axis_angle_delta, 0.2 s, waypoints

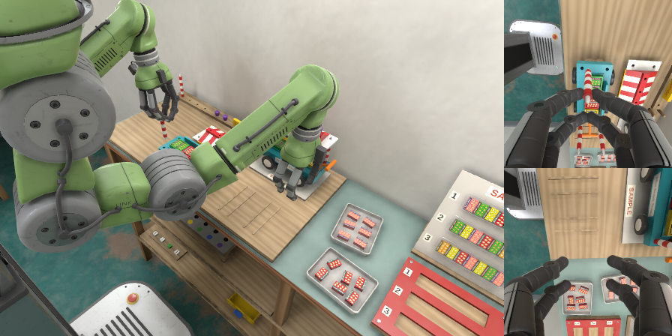R 465 -321 170, 0 0 -100, 100 2 0, 51, tips 18 -33 147, 18 34 147, -18 33 147, -18 -33 147. L 410 92 192, 2 -20 -98, 100 5 1, 6, tips 18 10 146, 18 -12 146, -18 -6 146, -18 5 147. Base. Camera -24 -585 732, 56 46 -69, 66 -75 4

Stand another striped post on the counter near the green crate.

right position: 0.0 0.0 0.0; rotation: -0.59 -0.80 -0.03 0.1; gripper: 5.0; thumb: 0.0 0.0 0.0; index: 0.0 0.0 0.0; middle: 0.0 0.0 0.0; ring: 0.0 0.0 0.0
left position: -1.2 -0.9 -1.4; rotation: -0.11 0.52 -0.85 0.8; gripper: 0.0; thumb: 0.0 -1.1 -0.5; index: 0.0 1.7 -0.7; middle: 0.0 1.7 -0.9; ring: 0.0 -1.7 -0.9
base: 0.0 0.0 0.0
